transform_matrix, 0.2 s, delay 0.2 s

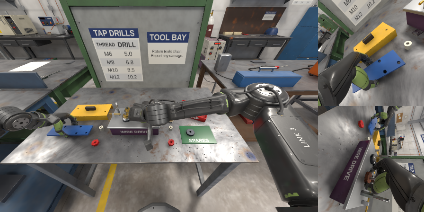R 475 85 930, 63 -13 -76, 20 98 0, 19, tips 16 23 124, 16 71 125, 6 44 70, -10 40 63, -21 39 57. L 449 456 870, 1 -1 -100, -100 -2 -1, 52, tips 15 -13 124, 24 -80 126, 6 -80 126, -10 -43 56, -22 -41 51. Base. Head 0 40. Camera 107 3 1316, 76 0 -64, 0 -100 0
right matrix: -0.749 0.202 0.632 0.475 0.157 0.979 -0.128 0.085 -0.644 0.003 -0.765 0.930; gripper: 0.019; thumb: 0.016 0.023 0.124; index: 0.016 0.071 0.125; middle: 0.006 0.044 0.070; ring: -0.010 0.040 0.063; little: -0.021 0.039 0.057
left matrix: 0.016 -1.000 0.007 0.449 -1.000 -0.016 -0.006 0.456 0.006 -0.007 -1.000 0.870; gripper: 0.052; thumb: 0.015 -0.013 0.124; index: 0.024 -0.080 0.126; middle: 0.006 -0.080 0.126; ring: -0.010 -0.043 0.056; little: -0.022 -0.041 0.051
base: 0.000 0.000 0.000
head: 0.000 0.698

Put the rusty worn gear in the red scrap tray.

right matrix: -0.747 0.202 0.633 0.475 0.157 0.979 -0.127 0.084 -0.646 0.004 -0.764 0.983; gripper: 0.004; thumb: 0.016 0.043 0.118; index: 0.018 0.050 0.119; middle: 0.006 0.044 0.066; ring: -0.010 0.040 0.059; little: -0.021 0.040 0.053
left matrix: 0.016 -1.000 0.007 0.448 -1.000 -0.016 -0.006 0.456 0.006 -0.007 -1.000 0.871; gripper: 0.037; thumb: 0.018 -0.043 0.118; index: 0.022 -0.066 0.123; middle: 0.006 -0.063 0.122; ring: -0.010 -0.043 0.055
